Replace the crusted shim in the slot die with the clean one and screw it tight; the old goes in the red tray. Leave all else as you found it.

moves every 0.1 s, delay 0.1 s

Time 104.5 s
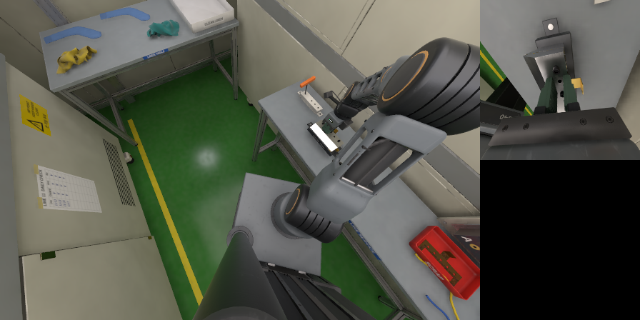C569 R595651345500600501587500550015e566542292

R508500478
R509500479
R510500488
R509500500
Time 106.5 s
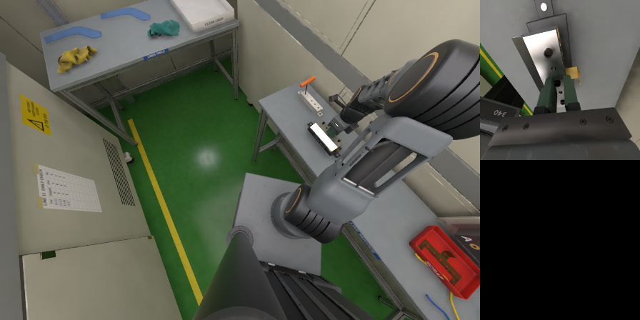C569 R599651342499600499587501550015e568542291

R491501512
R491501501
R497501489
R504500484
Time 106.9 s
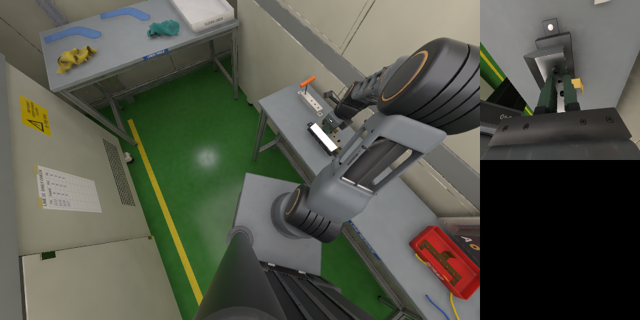C569 R595651345500600501587500550015e566542292

R504500486
hold
hold
hold
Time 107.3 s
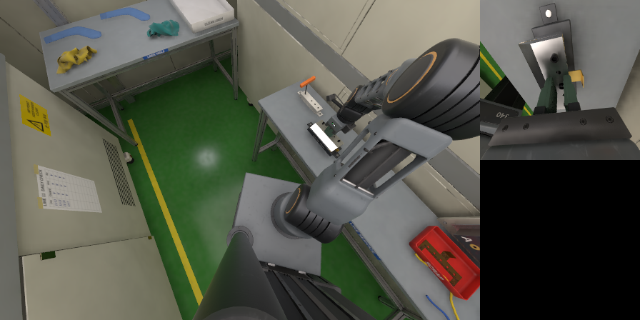C569 R597651342500600501587499550015e567541289

R502501490
R507501483
R510500488
R510500499
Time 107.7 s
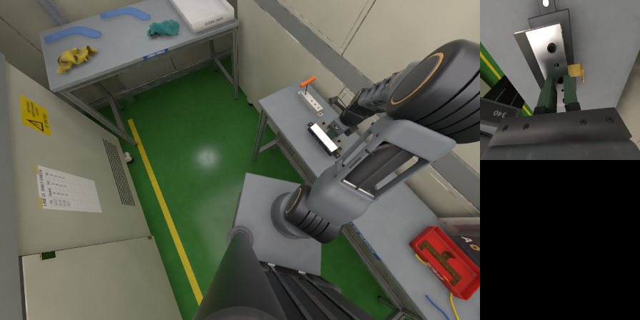C569 R600651338500600501587499550014e567541288

R503500511
R494500518
R492500522
R492501522
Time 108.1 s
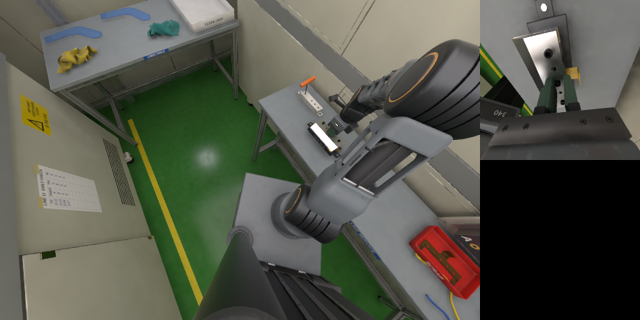C569 R599651343499600499587501550015e568542291

R496501516
hold
hold
hold
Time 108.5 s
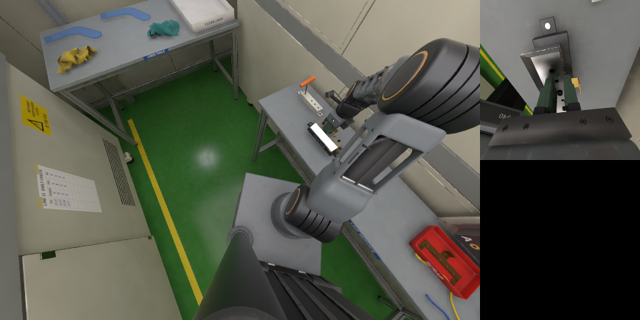C569 R597651346499600499587501549015e568543293

R496501507
R492501510
R496500509
R501500507
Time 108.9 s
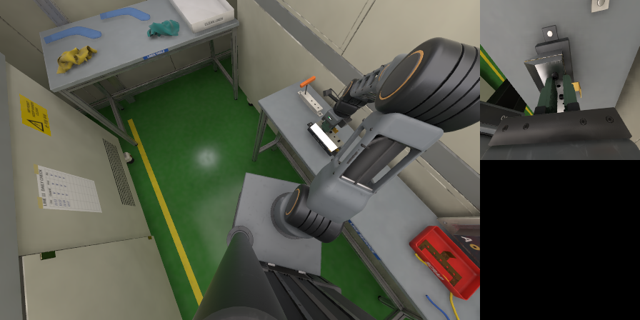C569 R595651349500600500587500549014e567543293

R499500512
R494501519
R492501523
R491501522
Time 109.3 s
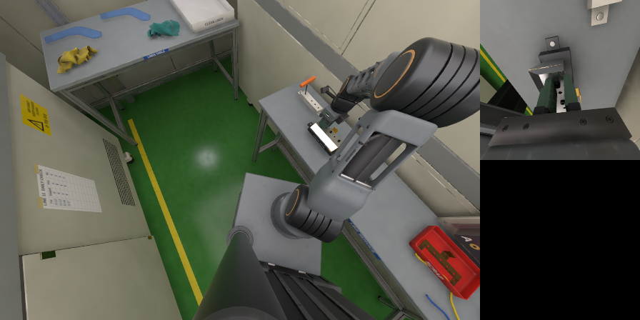C569 R593651353499600499587501550016e567544296

R490501513
R491500501
R498500490
R506500483
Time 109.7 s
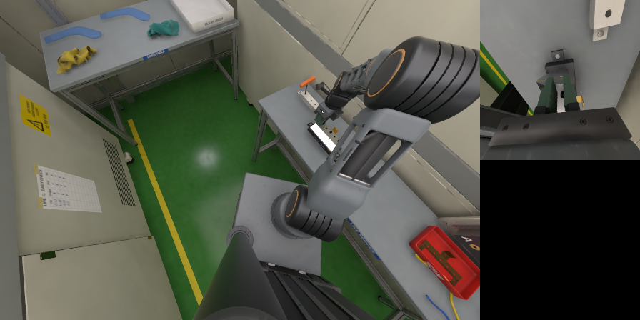C569 R589651356500600500587500550015e564545298

R509500478
R510500479
R510500489
R510500500499500500500
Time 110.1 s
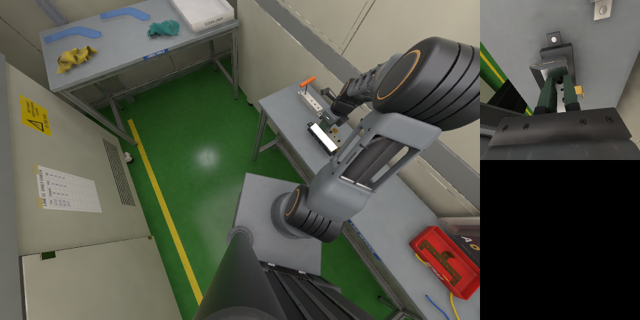C569 R593651349500600501587500550014e566543294

R503500511
R495500518
R492501523
R491501522
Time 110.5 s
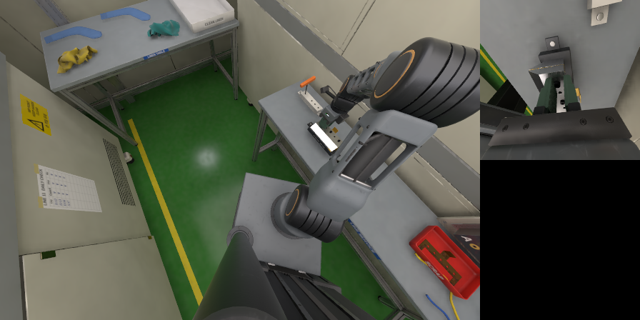C569 R593651353499600499587501550016e567544296

R491501513
R491501501
R497500490
R505500482
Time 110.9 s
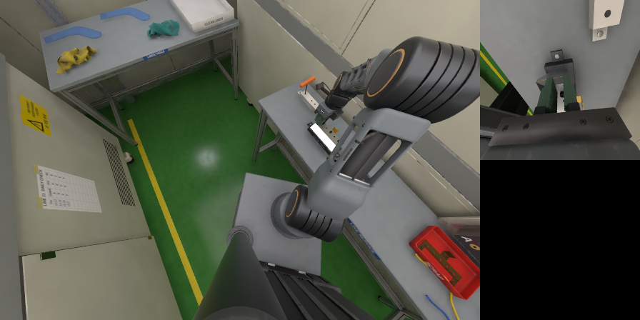C569 R589651356500600500587500550015e565545298

R509501478
R510500479
R510500489
R510500500
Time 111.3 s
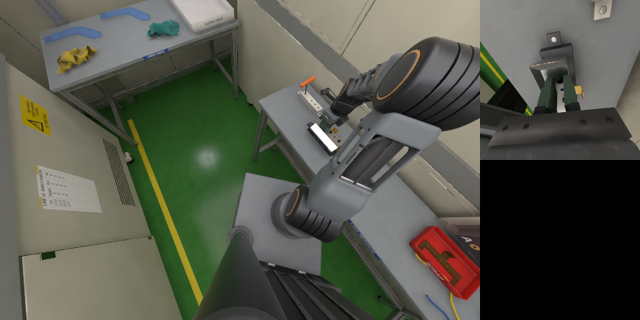C569 R593651349500600501587500550014e566543294

R503500511
R495500518
R492501523
R491501523
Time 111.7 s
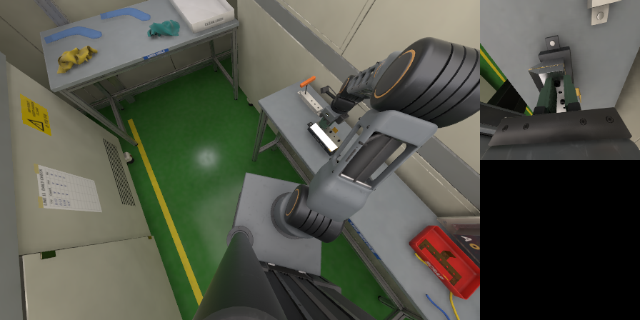C569 R593651353499600499587501550016e567544296

R490501514
R492501501
R497500490
R505500482
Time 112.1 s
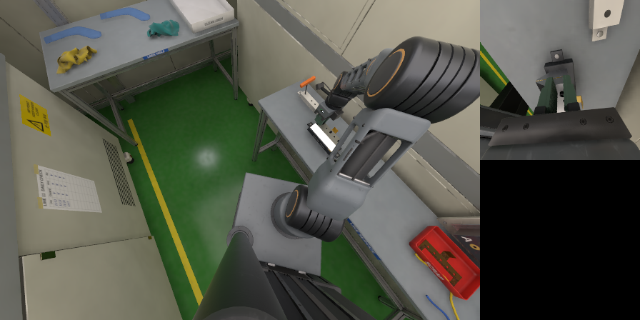C569 R589651356500600500587500550015e565545298

R509500478
R509500479
R510501490
R510500500
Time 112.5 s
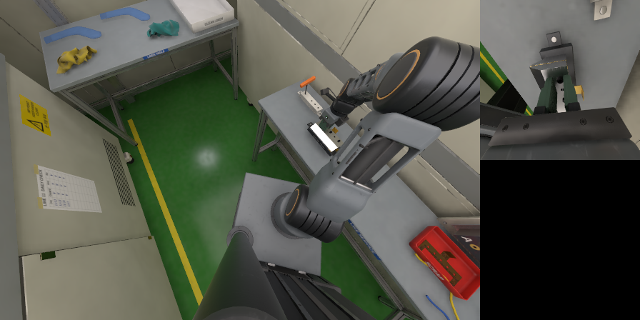C569 R593651349500600501587500550014e565543294

R503500511
R495500518
R492501523
R492501522
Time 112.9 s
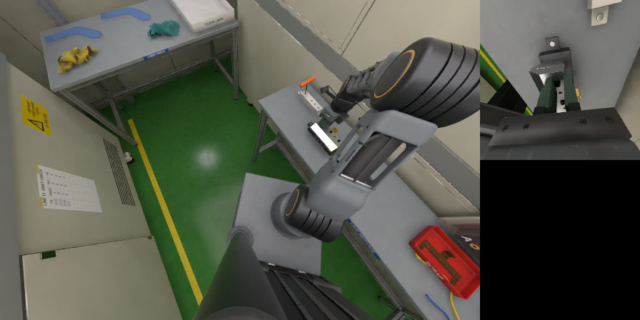C569 R593651353499600499587501550016e567544296

R490501513
R491501502
R497500490
R505500484
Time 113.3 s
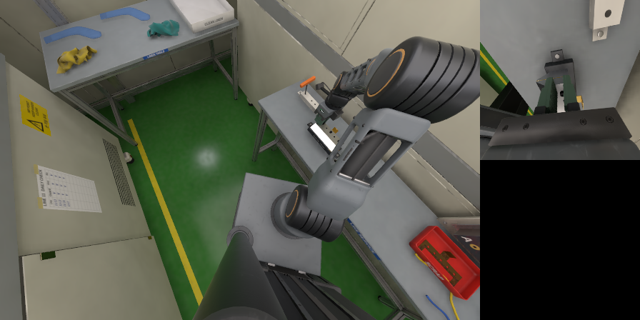C569 R589651356500600500587500550015e565545298

R505501486
hold
hold
R498500498
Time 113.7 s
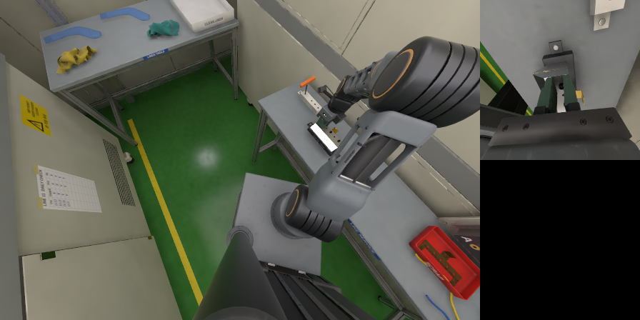C569 R591651353500600501587499550015e565544295

R499500497
R503500490
R507500484
R510500489
R510500500
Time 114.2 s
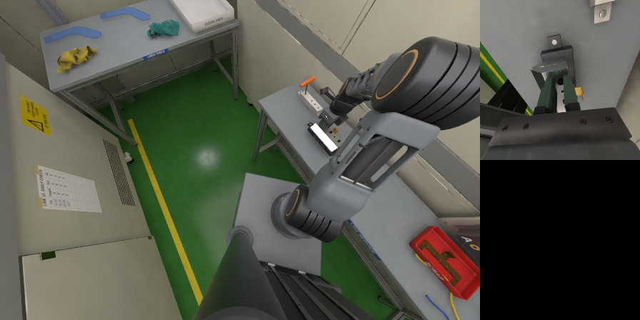C569 R593651350500600501587499550015e565543294

R503500511
R495500518
R492501523
R491501523
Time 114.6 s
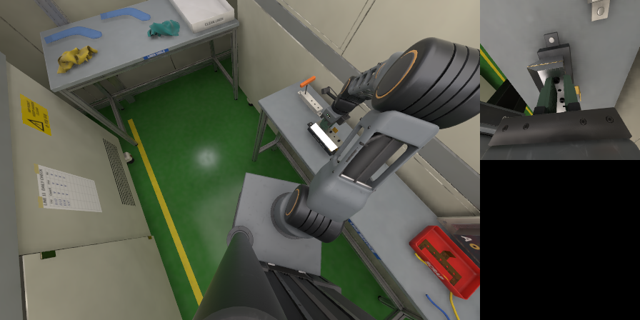C569 R593651352499600499587501550016e567544296

R492500515
R495500506
hold
R499500500
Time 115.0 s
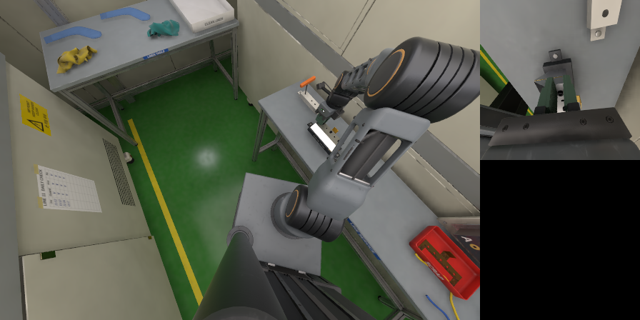C569 R590651357500600500587500550014e565546298

hold
hold
R500485502500501500531
R499471506500505499500
